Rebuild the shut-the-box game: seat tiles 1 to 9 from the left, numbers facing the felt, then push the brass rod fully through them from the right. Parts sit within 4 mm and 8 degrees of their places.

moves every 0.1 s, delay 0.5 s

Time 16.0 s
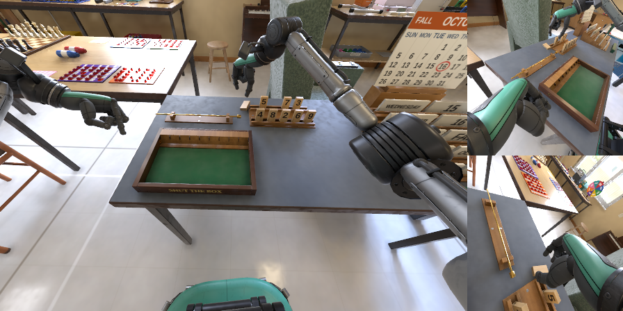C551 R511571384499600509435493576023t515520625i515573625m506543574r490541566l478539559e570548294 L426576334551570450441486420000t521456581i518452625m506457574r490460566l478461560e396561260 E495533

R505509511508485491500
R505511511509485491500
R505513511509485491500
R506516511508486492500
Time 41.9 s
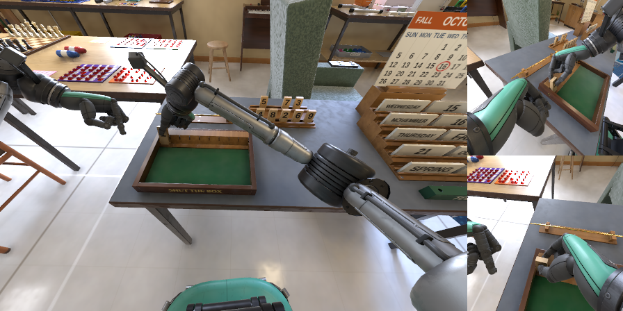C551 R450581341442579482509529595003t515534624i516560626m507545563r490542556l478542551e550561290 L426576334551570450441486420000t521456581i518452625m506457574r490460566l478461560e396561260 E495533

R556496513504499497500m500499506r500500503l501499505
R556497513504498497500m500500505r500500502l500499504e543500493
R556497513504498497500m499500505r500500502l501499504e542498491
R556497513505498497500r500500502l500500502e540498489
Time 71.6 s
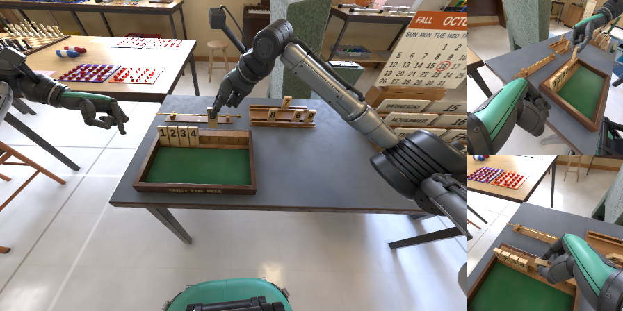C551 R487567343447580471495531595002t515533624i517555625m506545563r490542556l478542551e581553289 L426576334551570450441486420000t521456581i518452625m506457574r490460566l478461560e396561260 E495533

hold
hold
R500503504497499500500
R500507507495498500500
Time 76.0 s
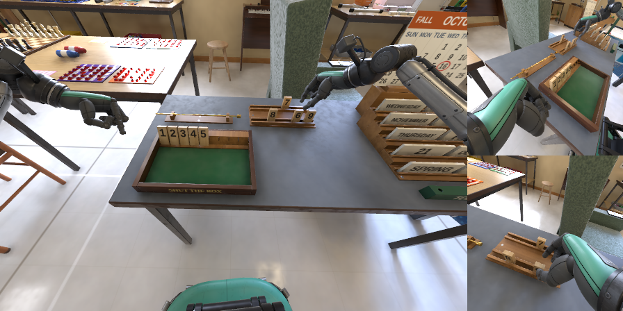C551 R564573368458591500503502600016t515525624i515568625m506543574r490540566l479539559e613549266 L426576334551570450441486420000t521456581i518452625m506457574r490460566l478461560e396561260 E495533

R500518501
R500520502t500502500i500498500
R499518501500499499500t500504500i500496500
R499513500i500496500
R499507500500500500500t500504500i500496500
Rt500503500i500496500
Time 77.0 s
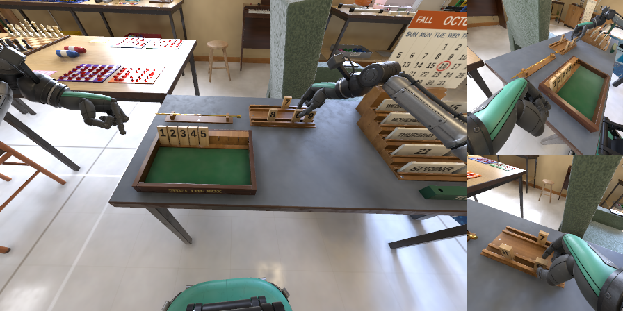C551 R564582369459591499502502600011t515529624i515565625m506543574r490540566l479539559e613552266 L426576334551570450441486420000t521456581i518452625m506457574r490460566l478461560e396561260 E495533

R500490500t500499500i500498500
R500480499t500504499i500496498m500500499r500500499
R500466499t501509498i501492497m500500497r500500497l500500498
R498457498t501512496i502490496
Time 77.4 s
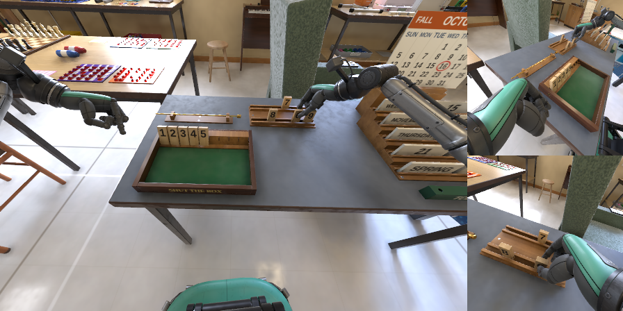C551 R563583369459591499503502600005t515532624i516560625m506543574r490540566l479539559e613552266 L426576334551570450441486420000t521456581i518452625m506457574r490460566l478461560e396561260 E495533

R485461494498499500500m500500497r500500497l501500497
R470473487496499500500t501511497i502489497m500500497r500500497
R457487483494498500500m500500497l501501498e492495511
R452496480493498501500i501489496m500500497r500500497l500500498
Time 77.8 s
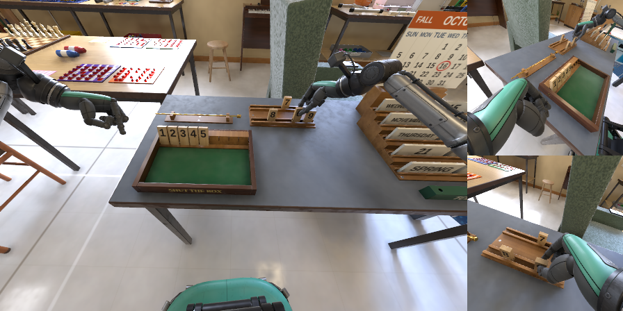C551 R563579369459591499503502600003t515532624i516557626m506544574r490540566l479539559e613551266 L426576334551570450441486420000t521456581i518452625m506457574r490460566l478461560e396561259 E495533

R449501479493498501500
R448502478494498500500m500500497r500501497l500500498
R448502478494498500500
R448501478493498501500m500500497r500501497l500501498
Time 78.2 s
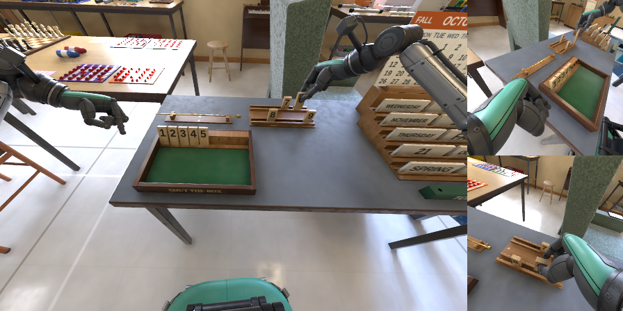C551 R558565366459591497502504600001t515535624i516557625m506544570r490540562l479539556e611548270 L426576334551570450441486420000t521456581i518452625m506457574r490460566l478461560e396561260 E495533

R448501479493498501500
R448502479493498501500e475500518
R449502478493498500500m500501498r500501499l500501499
R449502478493498500500
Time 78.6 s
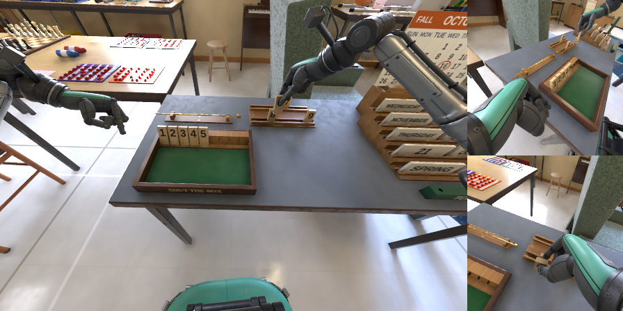C551 R537564358458590487499513599001t515534624i516556625m507544567r490540559l479540554e606548275 L426576334551570450441486420000t521456581i518452625m506457574r490460566l478461560e396561260 E495533

R450505479494498501500
R454509482494499501500
R466519488
R478526494497500500500
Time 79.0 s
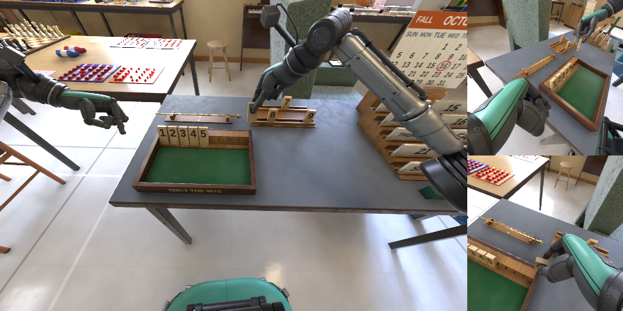C551 R518565350458588479497522598001t515534624i516556625m507544564r490541557l478541552e597549282 L426576334551570450441486420000t521456581i518452625m506457574r490460566l478461560e396561260 E495533

R490527498
R496521500
R500512500
R500504500
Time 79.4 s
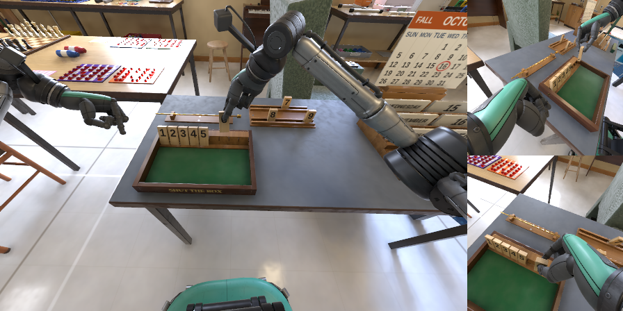C551 R495567340458585469494532595002t515534624i516556625m507545563r490542556l478542551e585550289 L426576334551570450441486420000t521456581i518452625m506457574r490460566l478461560e396561260 E495533

hold
hold
hold
R501503503502499502500
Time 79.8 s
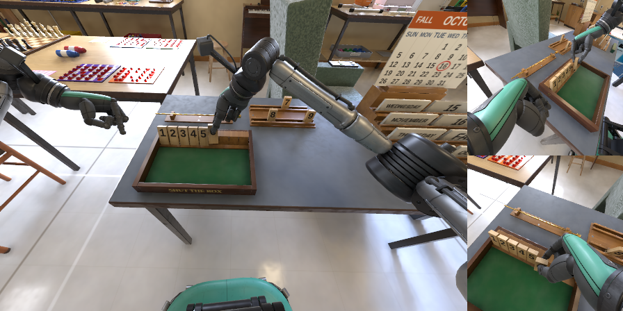C551 R489577338458585466494534594002t515534624i516556625m507545563r490542556l478542551e581555289 L426576334551570450441486420000t521456581i518452625m506457574r490460566l478461560e396561260 E495533

R502507505504499503500
R502507505
R502503504501501501500
R501501503500507499500e500496501
R500502503500513496500
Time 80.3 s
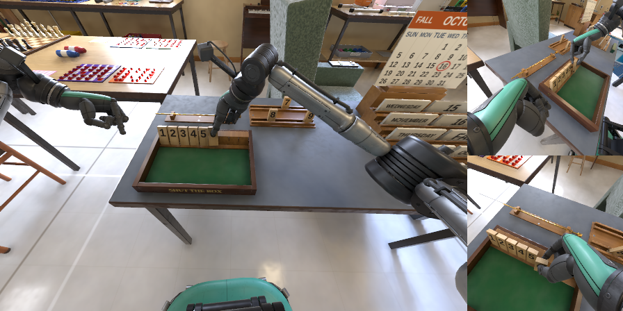C551 R489578339458585467494534594002t515534624i516556625m507545563r490542556l478542551e581555288 L426576334551570450441486420000t521456581i518452625m506457574r490460566l478461560e396561260 E495533

R499502501500511496500
R499503500
hold
hold
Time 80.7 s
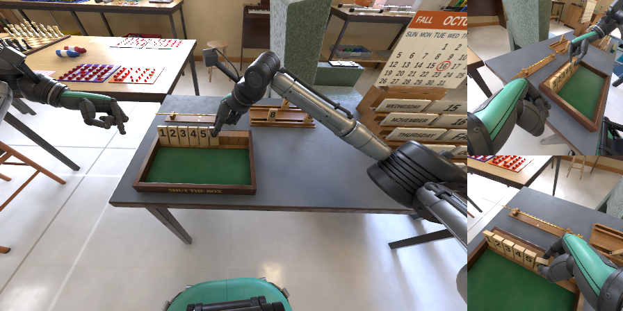C551 R490581341456584470494531595002t515534624i516556625m507545563r490542556l478542551e583557287 L426576334551570450441486420000t521456581i518452625m506457574r490460566l478461560e396561260 E495533

hold
R500500499t501506498i501495498
R500499498t500499500i500499500
R500497498i500501500
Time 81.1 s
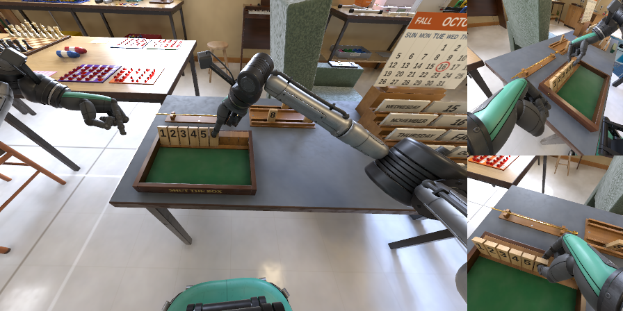C551 R490582342456586475506531595002t515534624i516556625m507545563r490542556l478542551e581556288 L426576334551570450441486420000t521456581i518452625m506457574r490460566l478461560e396562260 E495533

R500495499t500498500i500501500
R500488503t500498500i500502500
R503482508t500497500i499503500
R515480517502500501500t500493500i499509500m500499504r500500503l500499501
R530482525504500503500t500495500i499509500r500499504l501498505
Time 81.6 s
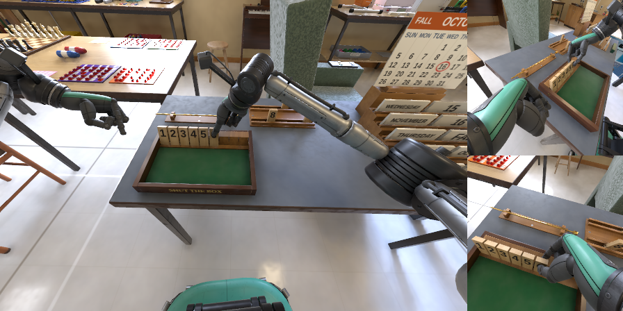C551 R490582341456586475506531595003t515534624i516557625m507545563r490542556l478542551e581556288 L426576334551570450441486420000t521456581i518452625m506457574r490460566l478461560e396561260 E495533

R542488530505500504500m500499508r500497505l500499504
R548494532505500504500t500499500m500500505r500499505l500499503
R550497532506500504500m500501504r500500504l500500502e526497488
R550496532507500504500m500500502r500501503
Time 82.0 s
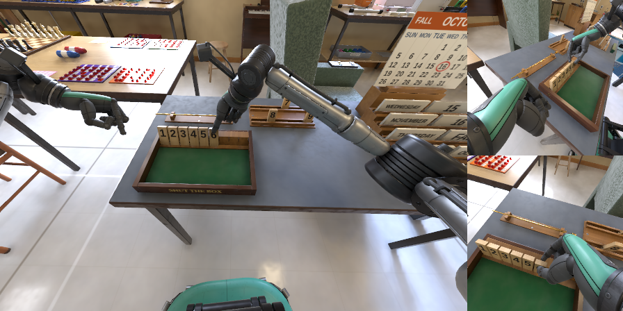C551 R490578343456586475506531595007t515531624i516559626m507545563r490542556l478542551e581554289 L426576334551570450441486420000t521456581i518452625m506457574r490460566l478461560e396561260 E495533

R550496531507500504500m499500502r500500502l501500502
R550497531506501504500m499500502r500500502
R550498531506501504500m500500502l500500502
R549498531507500504500m500500502
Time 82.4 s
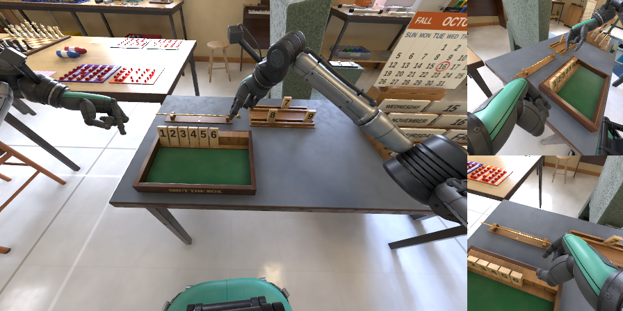C551 R505573354452585480505525597015t515526624i515568626m507544570r490540562l478540555e588553286 L426576334551570450441486420000t521456581i518452625m506457574r490460566l478461560e396562260 E495533

R548500531507500504500l500500501
R546503530506500503500
R543506528506501503500
R540508525505501503500
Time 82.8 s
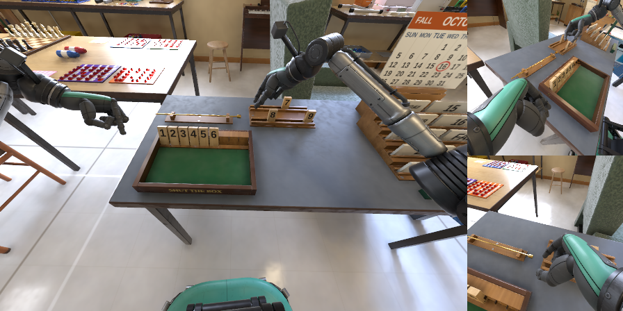C551 R523571366448584486503518598016t515526624i515569626m506544572r490540565l479540557e597552281 L426576334551570450441486420000t521456581i518452625m506457574r490460566l478461560e396561260 E495533

R531508519504500502500
R521506514503500502500
R510503507
hold
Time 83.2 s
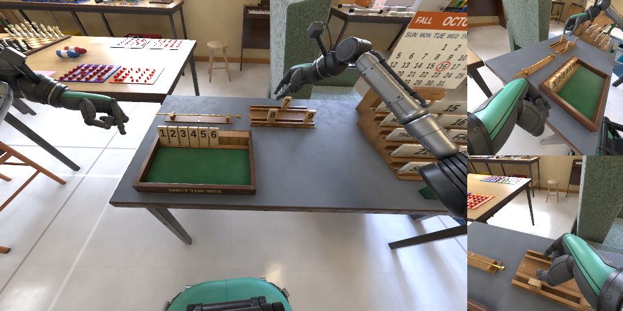C551 R545572381443582495503508600016t515525624i515569626m506544574r490540566l478539559e598552280 L426576334551570450441486420000t521456581i518452625m506457574r490460566l478461560e396561260 E495533

hold
hold
hold
hold
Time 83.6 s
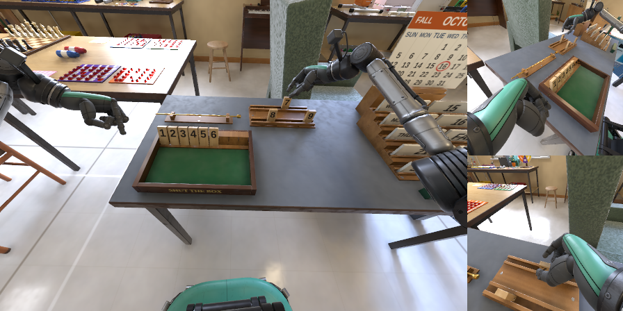C551 R558575389440580499502503600016t515525624i515569626m506544574r490540566l478539559e596552282 L426576334551570450441486420000t521456581i518452625m506457574r490460566l478461560e396561260 E495533

R499508502501500500500
R498517503t500503500i500496500
R498523502t500505500i500494500e498505500
R500520501t500505500i500494500
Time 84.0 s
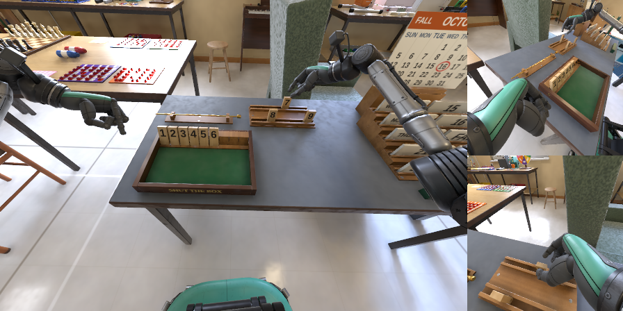C551 R559575390439580500503502600016t515525624i515569626m506544574r490540566l478539559e595552282 L426576334551570450441486420000t521456581i518452625m506457574r490460566l478461560e396561260 E495533

R501511500501500499500t500504500i501494500
R500504499t500504500i501494500
Rt500504500i501494500
Rt500504500i501494500
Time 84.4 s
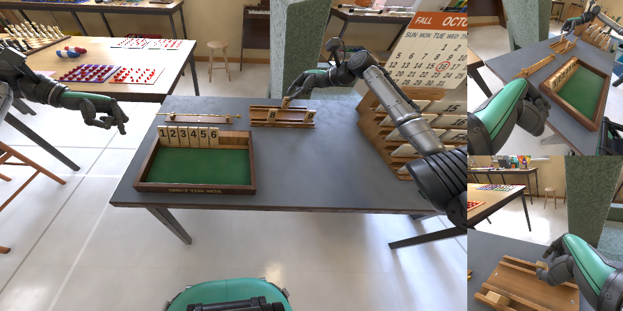C551 R559578391439580500503502600015t515526624i515568626m506544574r490540566l478539559e595553283 L426576334551570450441486420000t521456581i518452625m506457574r490460566l478461560e396561260 E495533

Rt500501500i500496500
R500498500t500504499i500494498m500500499r500500499
R500491500t500509497i501491496m500500497r500500497l501500498
R500481500t501513496i502489495
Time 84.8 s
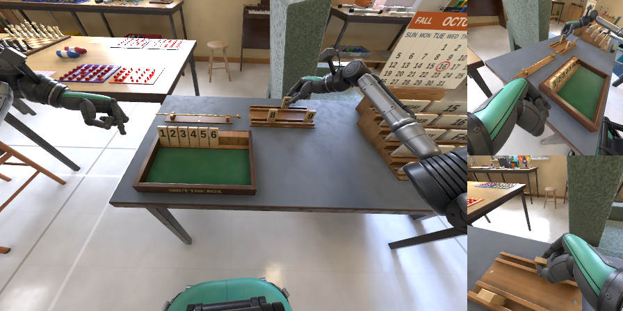C551 R558584391440580501503501600005t515532624i516560626m506544574r490540566l478539559e595554282 L426576334551570450441486420000t521456581i518452625m506457574r490460566l478461560e396561260 E495533

R500465500m500500497r500500497l501500497
R498456497499499500500t501512496i502488496m500500497r500500497
R488460489498499500500m500500497r500500497l500500498
R476473478496499500500m500500497r500500497l500500498
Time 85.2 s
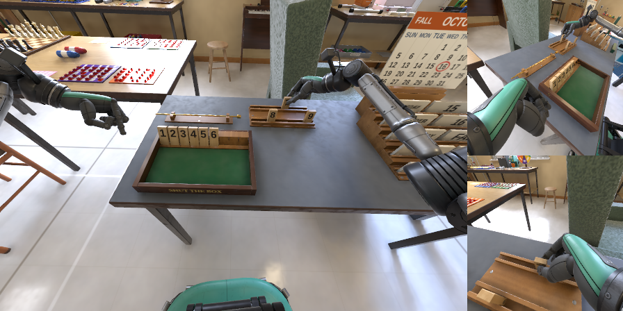C551 R559583391440580501503501600002t515533625i516556626m506544574r490540566l478539559e595554282 L426576334551570450441486420000t521456581i518452625m506457574r490460566l478461560e396561260 E495533

R465488470494499501500
R460496465493498501500m500500497r500501497l500501498
R458501463493498500500e510504492
R458501463493498500500m500500497l500501498
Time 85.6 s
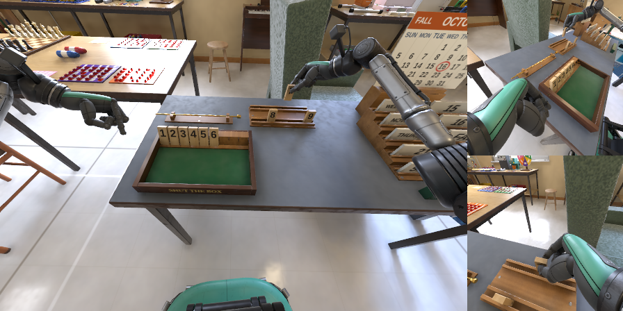C551 R558569390440580500502502600001t515534624i516556626m506544570r490540562l479540556e595550283 L426576334551570450441486420000t521456581i518452625m506457574r490460566l478461560e396561260 E495533

R458501463493498501500m500500497r499501498l500501498
R457501463493498501500
R457502463493498501500
R457501463493498501500
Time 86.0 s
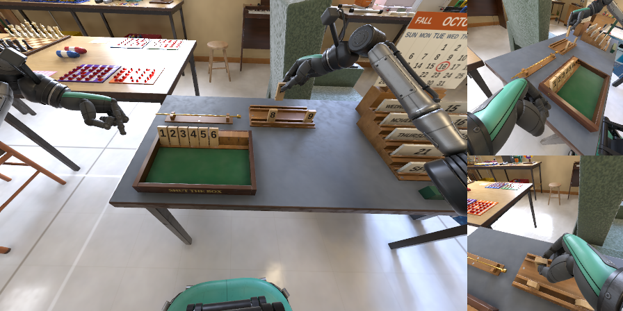C551 R543565377440579493501510600001t515534624i516556626m506544566r491541558l479540553e599550280 L426576334551570450441486420000t521456581i518452625m506457574r490460566l478461560e396561260 E495533

R458501463493497500500
R458502464493497500500e491501506
R459504465493498500500
R462509468493498501500
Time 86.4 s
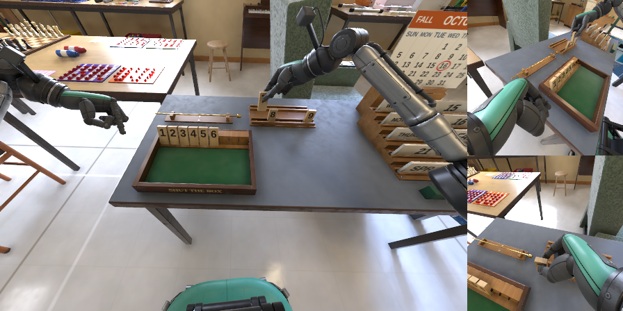C551 R526565362440578484499519598001t515534624i516556626m506544563r490542556l478541551e601551278 L426576334551570450441486420000t521456581i518452625m506457574r490460566l478461560e396561260 E495533

R471518477495499501500
R481527487497499500500
R491527496t502512497m500501499r500501500
R497521500
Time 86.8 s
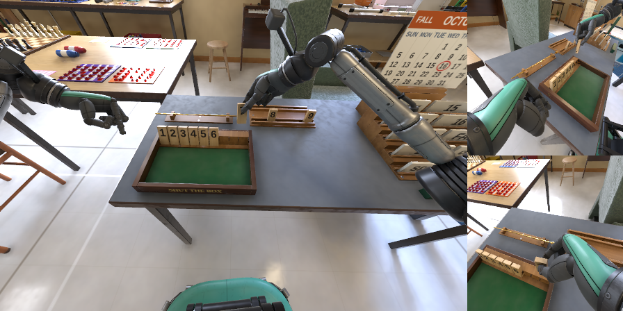C551 R509566347440576475496528596001t515534624i516556626m506544563r490542556l478541551e598553280 L426576334551570450441486420000t521456581i518452625m506457574r490460566l478461560e396561260 E495533

R500512501
hold
hold
hold
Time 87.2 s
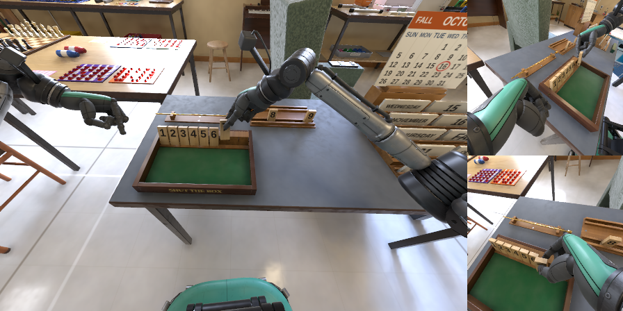C551 R498573339440574470494534594001t515534624i516556626m506544563r490542556l478541551e594557281 L426576334551570450441486420000t521456581i518452625m506457574r490460566l478461560e396561260 E495533

R500504501501499501500
R501508503503499502500
R501507504
R501503504
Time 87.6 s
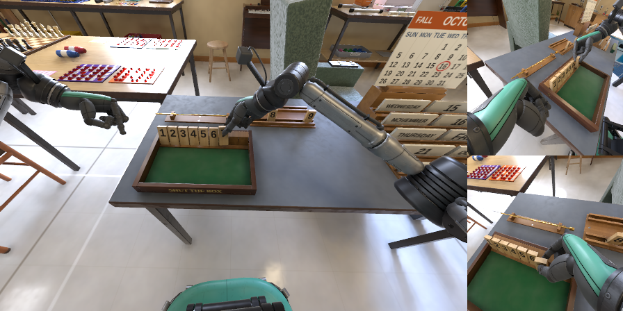C551 R497579338440574469494534594002t515534624i516556626m506545562r490542556l478541551e594559280 L426576334551570450441486420000t521456581i518452625m506457574r490460566l478461560e396561260 E495533

R500502503500507498500
R500502502500513496500
R499502501500511496500
R500502500
R500502500
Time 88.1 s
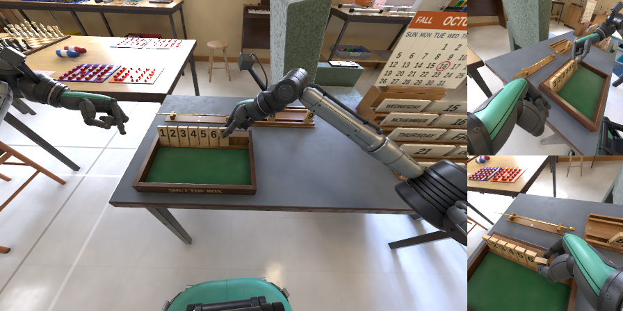C551 R498581340439574471493532595002t515534624i516556626m506545562r490542556l478541551e595560279 L426576334551570450441486420000t521456581i518452625m506457574r490460566l478461560e396561260 E495533

hold
R500500500
hold
hold
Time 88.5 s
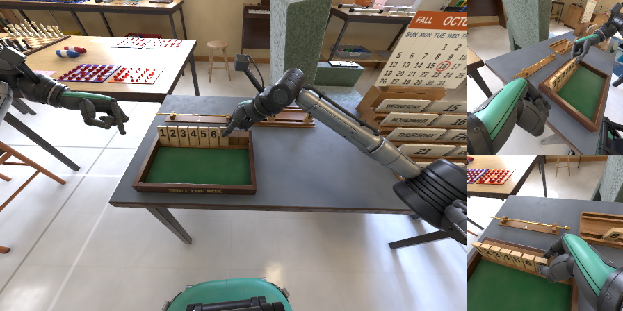C551 R498582341439576478505532595002t515534624i516556626m506545562r490542556l478541551e594560280 L426576334551570450441486420000t521456581i518452625m506457574r490460566l478461560e396561260 E495533

hold
R500499498t501506498i501494498
R500498497t500499500i500499500
R500497498i500501500
R500496500499500500500t500499500i500502500
R500490503t500499500i500502500
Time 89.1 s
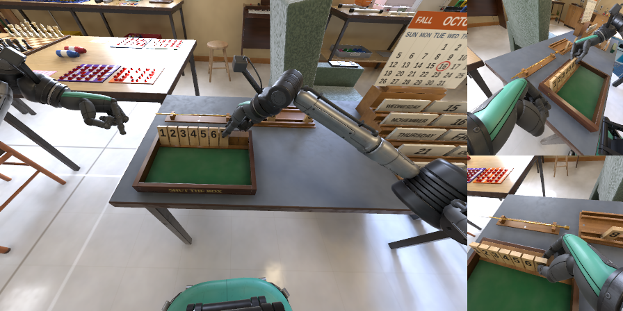C551 R498583341439576478506532595002t516534625i516556626m506545562r490542556l478541551e594560280 L426576334551570450441486420000t521456581i518452625m506457574r490460566l478461560e396561260 E495533

R502484506500500500500t500497500i499503500
R511479513503499500500t500493500i499509500m500499504r500499502l500500502e504488503
R522479519505499500500i499509500r500498506l500499503
R534483524507499499500m500499508l501498506
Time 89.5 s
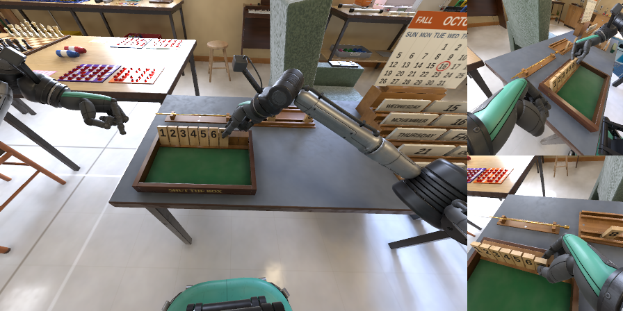C551 R498582340439576478506532595004t515532625i516558626m506545562r490542556l478541551e594560280 L426576334551570450441486420000t521456581i518452625m506457574r490460566l478461560e396561260 E495533

R541490525508499499500m500500505
R545494525509499499500m500501504r500500502l500500503
R546495525509499499500m500500502r500500502l500500502
R545497525509499499500m500500502r500500502l500500502
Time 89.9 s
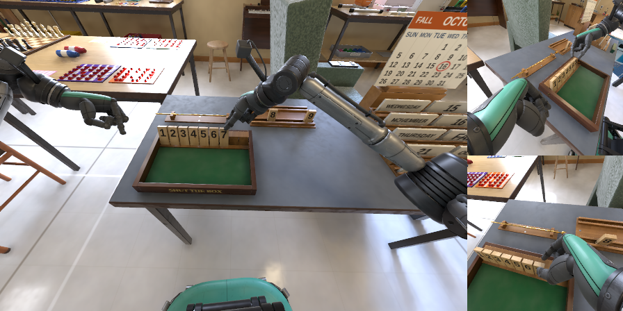C551 R500575344439577479506530595012t515528625i515564626m506544565r490542558l478541552e594558281 L426576334551570450441486420000t521456581i518452625m506457574r490460566l478461560e396561260 E495533

R543499525509499499500m500500502r500500502e515495489
R540503523509500499500m500500502r500500502
R536506520508500499500
R527508515506500499500m500500501
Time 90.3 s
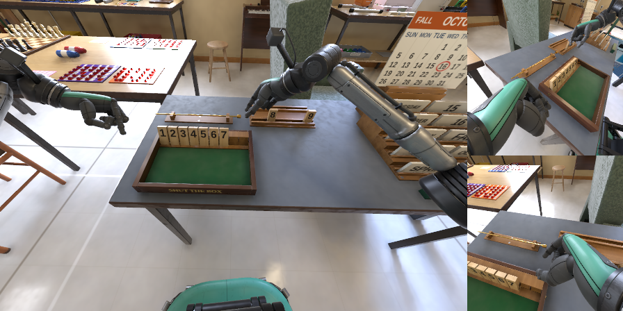C551 R517572355441580487504519598017t515525625i515569626m507544571r490540563l478540557e600555278 L426576334551570450441486420000t521456581i518452625m506457574r490460566l478461560e396561260 E495533

R518507510504499500500
R508503505502500500500
hold
hold
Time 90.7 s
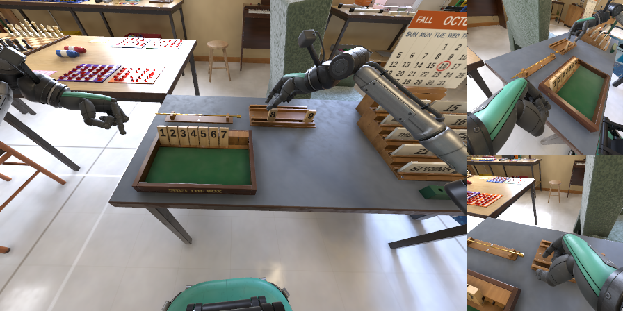C551 R534572365442581497504507600016t515525625i515569626m507544573r490540565l478540559e606553273 L426576334551570450441486420000t521456581i518452625m506457574r490460566l478461560e396561260 E495533

R500500499
R500501500
R500509500
R499517501500499500500t500504500i500494500
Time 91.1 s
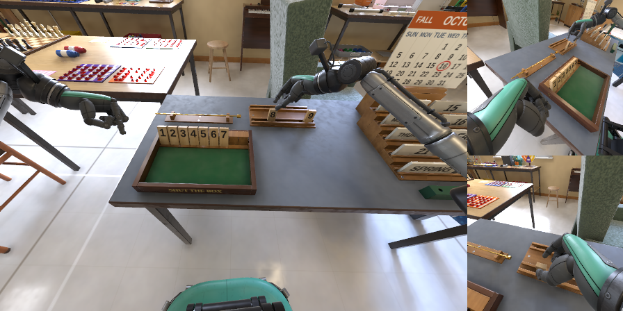C551 R541574369442582500503502600016t515525625i515569626m507544574r490540566l478540559e608554271 L426576334551570450441486420000t521456581i518452625m506457574r490460566l478461560e396561260 E495533

R499522501t500506500i501492500
R499520501t500506500i501492500
R500512500t500505500i501492500
Rt500505500i501492500
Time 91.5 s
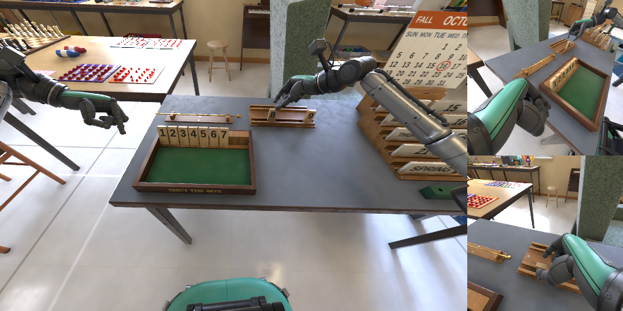C551 R541574369442582500503502600016t515525625i515569626m507544574r490540566l478540559e608554271 L426576334551570450441486420000t521456581i518452625m506457574r490460566l478461560e396561260 E495533

R500500499t500505500i501492499
Rt500502499i501495498
Rt500507498i501492497r500500499
R500498500t501512496i502488496m500500497r500500497l501500498
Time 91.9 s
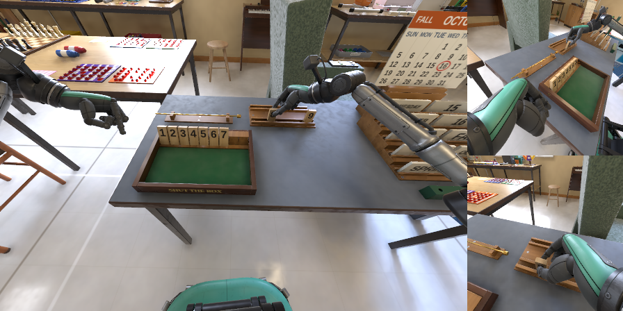C551 R541582369442582500502502600008t515530625i516561626m507544574r490540566l478540559e607556270 L426576334551570450441486420000t521456581i518452625m506457574r490460566l478461560e396561260 E495533

R500490500t501514496i502487496
R500479500i502487495m500500497r500500497l501500497
R500465499m500500497r500500497
R498456498t502512496m500500497l500500498
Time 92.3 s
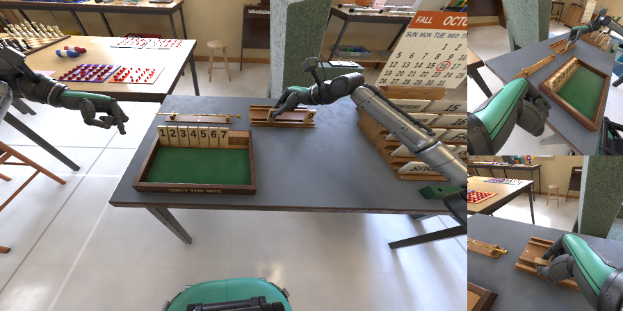C551 R541583369442582500502502600003t515532625i516556626m507544574r490540566l478540559e607557270 L426576334551570450441486420000t521456581i518452625m506457574r490460566l478461560e396561260 E495533

R487462488496499500500m500500497r500500497l500500498e499485508
R474475477493498500500
R464489468490497500500m500500497r500501497l500501498
R459498464489497501500
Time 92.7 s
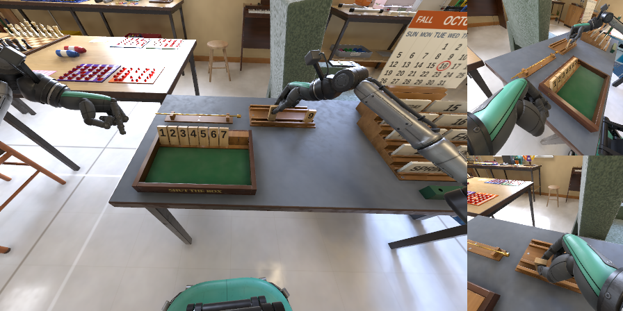C551 R541578369442582500502502600002t515533625i516555626m507544570r490540562l479540556e607556270 L426576334551570450441486420000t521456581i518452625m506457574r490460566l478461560e396561260 E495533

R458502462488497501500m500500497r500501498l500501498
R458504462488497501500
R459506464488496500500
R461510467489496500500i502488496m500501499r500501499l500501499e487503509
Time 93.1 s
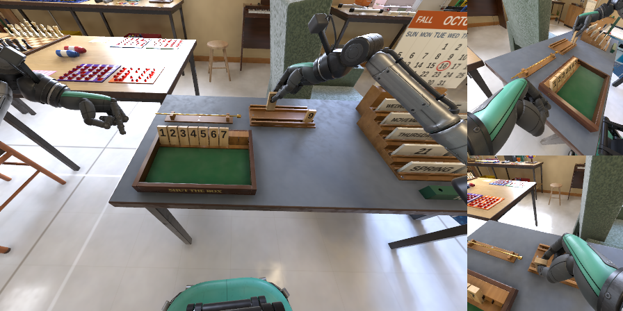C551 R534565363442582494501508600002t515533624i516555626m507544567r490540559l479540554e607551273 L426576334551570450441486420000t521456581i518452625m506457574r490460566l478461560e396561260 E495533

R470519476492497501500
R481527486495499501500
R491528495
R496521500
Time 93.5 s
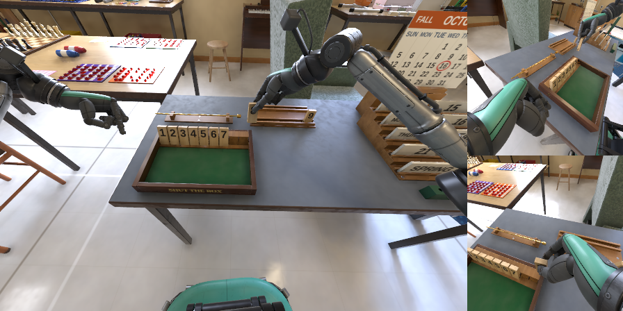C551 R517565347442579479497524597002t515533624i516555626m507544564r490541557l478541552e604552276 L426576334551570450441486420000t521456581i518452625m506457574r490460566l478461560e396561260 E495533

R499512501
R500504500
hold
hold
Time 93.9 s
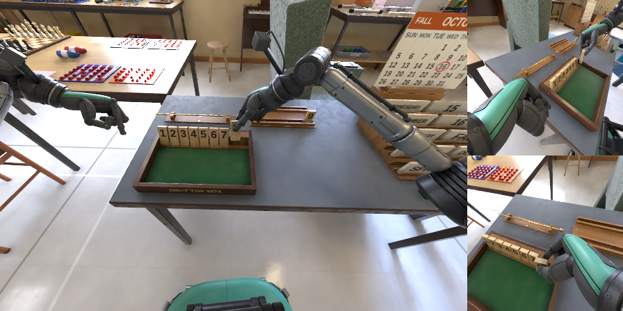C551 R505574338442576469494534594002t515534624i516555626m507545563r490542556l478542551e599555278 L426576334551570450441486420000t521456581i518452625m506457574r490460566l478461560e396561260 E495533

R500504502501499501500
R501508504502499501500
R502508504
R502503504501501500500
R501502503500507498500
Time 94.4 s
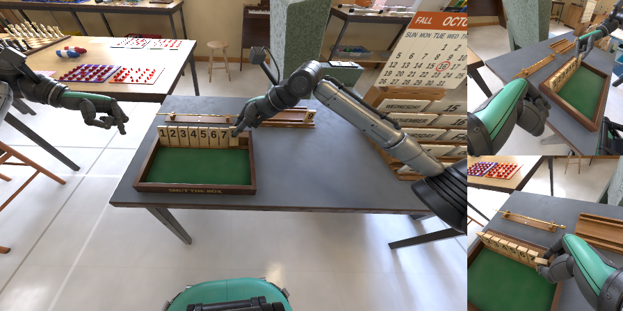C551 R505579338442575469494534594002t515534624i516555626m507545563r490542556l478542551e599557278 L426576334551570450441486420000t521456581i518452625m506457574r490460566l478461560e396561260 E495533

R500502503500513496500
R499502501500511496500
R499502500
R500502500499501500500
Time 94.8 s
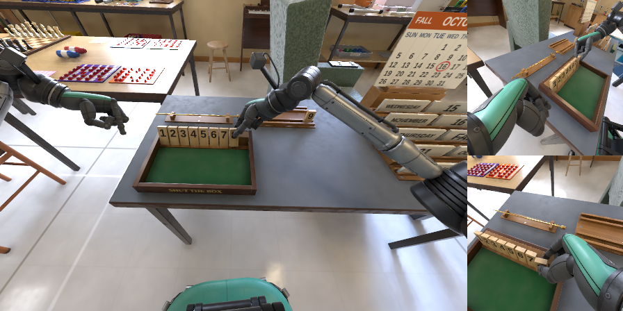C551 R505581340442575469492532594002t515534624i516555626m507545563r490542556l478542551e599558277 L426576334551570450441486420000t521456581i518452625m506457574r490460566l478461560e396561260 E495533

R500501500
hold
hold
hold
